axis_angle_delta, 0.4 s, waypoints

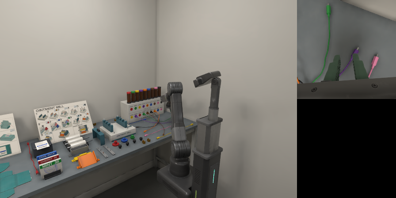R 533 -393 98, 21 -40 -89, -88 -48 0, 24. Base. Camera -720 867 732, 77 -58 -27, -60 -80 -1

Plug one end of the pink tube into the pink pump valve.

position: -7.7 -2.0 -4.3; rotation: -0.01 -0.01 -1.00 24.2
